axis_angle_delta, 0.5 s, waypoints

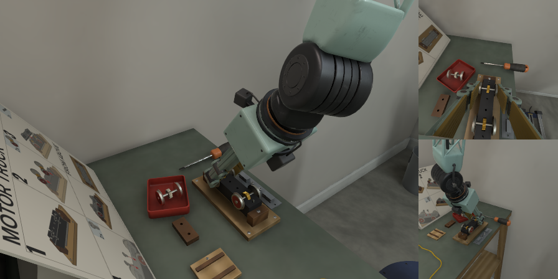R 656 -465 63, 1 -57 -82, -100 -1 0, 51. Camera 976 -64 477, -48 -69 -54, -82 57 0

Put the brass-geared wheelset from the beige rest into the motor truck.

position: 0.0 0.0 0.0; rotation: 1.00 0.00 0.00 0.5; gripper: 7.0
